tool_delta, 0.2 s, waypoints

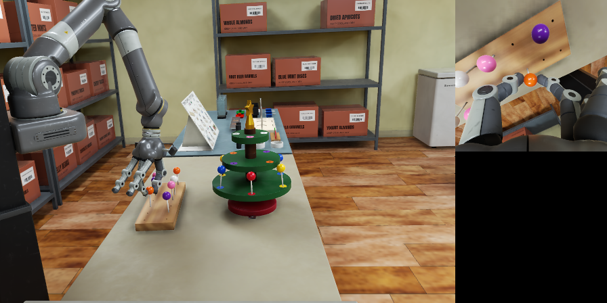R -285 488 1243, -10 98 -17, -49 -20 -85, 24, tips 0 -26 176, 30 124 157, 0 21 178, -30 124 157. Base. Camera 580, -1 28 96, 100 4 0

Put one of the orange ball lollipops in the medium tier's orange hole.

R501504479500500500484t500506498i500493506m500491497r500491508 B500500500
